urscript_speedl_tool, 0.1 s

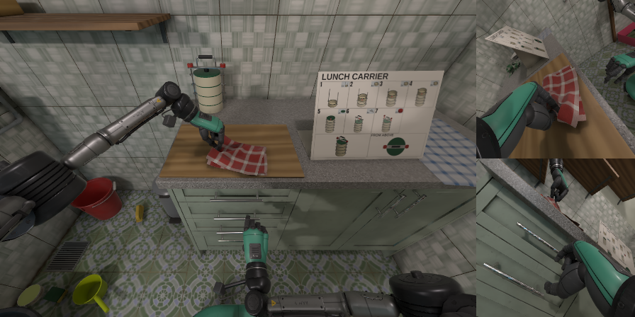R 36 602 275, 0 63 77, 0 -77 63, 31, tips 15 15 125, 15 78 125, 6 43 74, -10 40 66, -21 39 60. L -78 392 462, 7 100 0, -100 7 -5, 0, tips 4 -47 120, 17 -51 124, 6 -45 63, -10 -43 56, -22 -42 51. Base. Head 0 40. Camera 1363, 0 69 72, 100 0 0

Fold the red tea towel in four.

speedl(in_tool([0.000, 0.000, 0.000, 0.00, 0.00, 0.00]), a=5) # right
rq_move(173) # right
set_thumb([0.000, 0.000, 0.000]) # right
set_index([0.000, 0.000, 0.000]) # right
set_middle([0.000, 0.000, 0.000]) # right
set_ring([0.000, 0.000, 0.000]) # right
set_little([0.000, 0.000, 0.000]) # right
speedl(in_tool([-0.018, 0.106, 0.051, 0.00, 0.00, 0.00]), a=5) # left
rq_move(255) # left
set_thumb([0.000, 0.000, 0.000]) # left
set_index([0.000, 0.000, 0.000]) # left
set_middle([0.000, 0.000, 0.000]) # left
set_ring([0.000, 0.000, 0.000]) # left
set_little([0.000, 0.000, 0.000]) # left
set_base([0.000, 0.000, 0.00])
set_head([0.00, 0.00])
